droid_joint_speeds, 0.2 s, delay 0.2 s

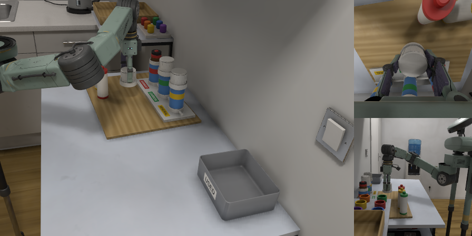R joints 50 107 -73 110 -68 99 -114, 654 64 123, 0 0 -100, 3 100 0, 56. Torso joints 611. Base. Camera 435 -1059 652, 31 79 -53, 95 -31 8

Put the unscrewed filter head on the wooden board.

[0.01, -0.12, -0.22, 0.01, -0.19, -0.15, 0.16, 0.60, 0.000, 0.000, 0.000, 0.00]
